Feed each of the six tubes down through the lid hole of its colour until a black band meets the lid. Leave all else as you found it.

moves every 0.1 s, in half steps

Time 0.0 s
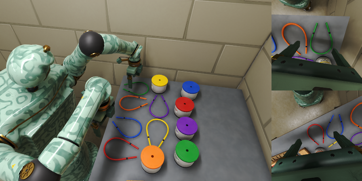C546 R472661353500600501537499593110e443616286 L501681440499600500538501593110e461588393

R498498500 L498498500
R498494500 L498494500e503504492
R496486501e488472504 L498486500e507512475
R496474503e481452507 L498472500e509514464
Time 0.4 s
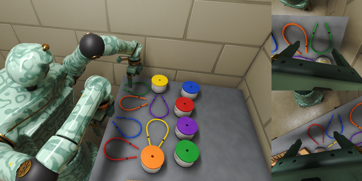C546 R471659353499600501537499593110e442614287 L501679441499600500538501593110e462589390

R496460501500500498500e477440509 L496460501e507508465
R496448501e475436509 L496452501500500498500e504502469
R496442501e473432512 L498444500e500500474
R498448502e477440511 L500448500e500496482
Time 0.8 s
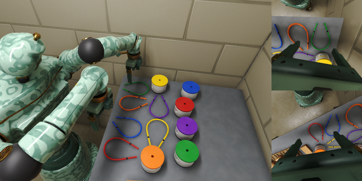C546 R471648353501600501537499593110e436601289 L500668441500600500538500593110e462589384

R500456502e481450511 L498456500e500490488
R500458500e483452510 L498460500e499486492
R498458500e485452508 L498460500e497482496
R498456500e485450510 L498456500e496474499
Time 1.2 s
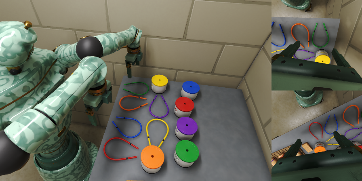C546 R471639353500600501537499593110e433590291 L500660441500600500538500593110e462586382

R500456500e485450510 L500454500e492466503
R500456500e485450510 L500456500e493464505
R498456500e485450510 L498456500e493464505
R500456500e487452510 L500456500e493466505
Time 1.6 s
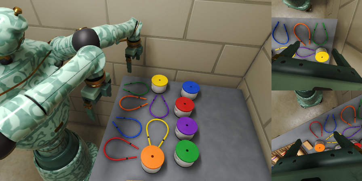C546 R471630353501600501537499593110e429579293 L500650441500600500538500593110e460579382

R500458500e489456510 L500458498e494468503
R500460500500500502500e489456510 L500460498e495466505
R500458500e489454510 L500460500e495466505
R498462500e489456508 L498462500500500502500e497468505
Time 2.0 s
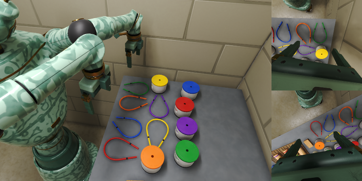C546 R471621353500600501537499593110e427570295 L501642441500600500538500593110e459572383

R500470500e493460505 L500470500e499472504
R502484500e495472505 L500482500
Re498490502 L500494500
hold
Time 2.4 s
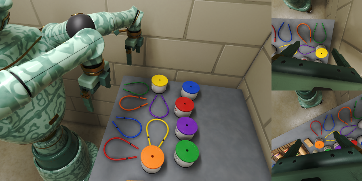C546 R472619353500600501537499593110e426564296 L501639441499600500538500593110e459568383

hold
hold
hold
R490496485502498500460 L498506488499498506460
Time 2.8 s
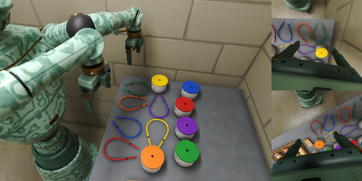C546 R472618353500600501537499593110e426564296 L501639440499600500537501593110e459568383

R483494462506498499460 L501518476500494516460e508510501
R470490429510496497460 L507540465498488533460e530528514
R460486411514496496460 L517556461498482547460e553548531
R465488424512496498460 L523566461502480556460e567568545
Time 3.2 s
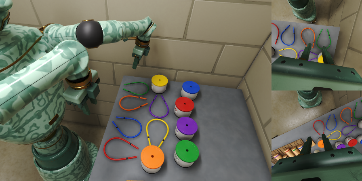C546 R465616338502600509535491593025e418565280 L503648433472596498527510596028e464574386

R477492451508498501483 L525568460504482560486e568574557
R489496477 L518566455506486560500
L510564442510490555500
R498498500 L493566422512494543500
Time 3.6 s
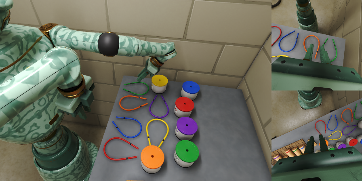C546 R463616333502599511534489593018e413566273 L507662422436576499513512599023e477591398

L479570402514496530500
L461570388512498513500
L448572386509500495500e450540412
L448568402506500483500e437524406
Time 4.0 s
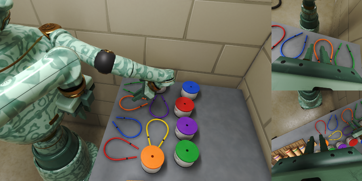C546 R463616333501599511534489593018e414566273 L498677400431572505511503599023e473605389

L455564419503500479500e448502428
L466562440502500482500e471482462
L476564455500500484500e488480485
L486550472e495496497
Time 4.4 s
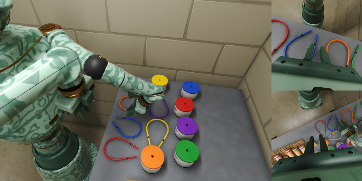C546 R463616333502599511534489593018e414566273 L491691388440580506511501599023e466604379

L494530487e498508500
L497514496500500498500e500508500
L498506500
hold
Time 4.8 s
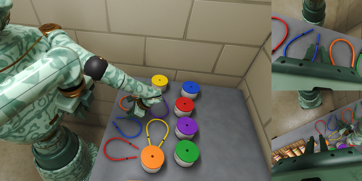C546 R463616333502599511534489593018e414566273 L491694387441580506511500599023e466606379

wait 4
R498498500
hold
hold
hold
L498500502
L496504503502498500500
L494508503
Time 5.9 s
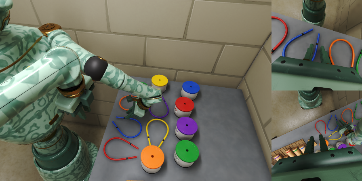C546 R463616333502599511534489593018e413566273 L491694388441580506511500599023e465606379

L494508501
L496506501
L498506502
L498508502
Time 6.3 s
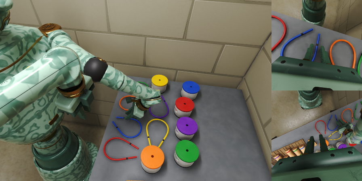C546 R463616333502599511534489593018e413566273 L490696388441580507511500599023e465607379

L500510500
L500510500
L498508500
L498508500
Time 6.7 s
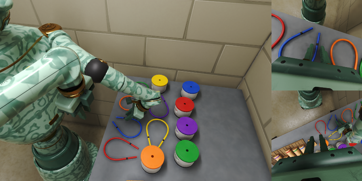C546 R463616333502599511534489593018e413566273 L490698388441580507511500599023e466609379

L500508500
L500508500
L500506500
L498506500
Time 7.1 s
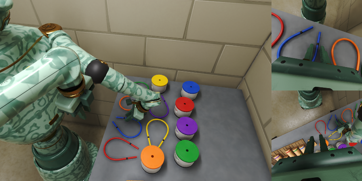C546 R463616333502599511534489593018e413566273 L490700388441580507511500599023e466610380

L498506500
L500506500
L500500500
hold
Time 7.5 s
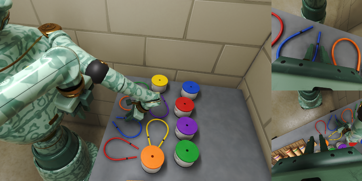C546 R463615333502599511534489593018e413566273 L490700388441580507511500599023e466611380

hold
hold
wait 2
L500500500500500500477
hold
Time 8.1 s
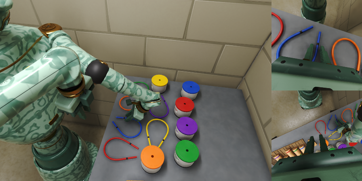C546 R463616333502599511534489593018e413566273 L490700388441580507511500599014e466611380

L500498502
hold
L500496500
L500480500
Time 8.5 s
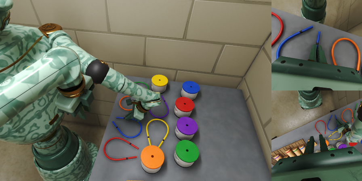C546 R463616333502599511534489593018e414566273 L490700388441580507511500599006e466611380

L500456502
L511416507496498499500e497432494
L522382511492496497500e503408504
L537366519487494496500e504402518
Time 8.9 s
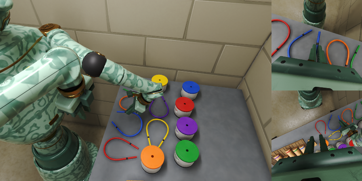C546 R463616333502599511534489593018e414566273 L493684389442582503509503600006e465598378

L548368524485492494500e515408536
L561376530483490490500
L570384537482488484500
L579396544481488478500
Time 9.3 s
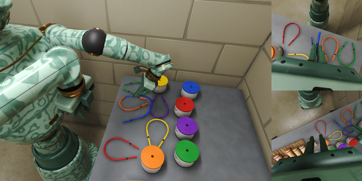C546 R463616333502599511534489593018e413566273 L505658395449586489503515599006e468580387

L584408551482488472500e517444564
L587428559487488463500e510452555
L590444564490488455500
L588462567495490446500
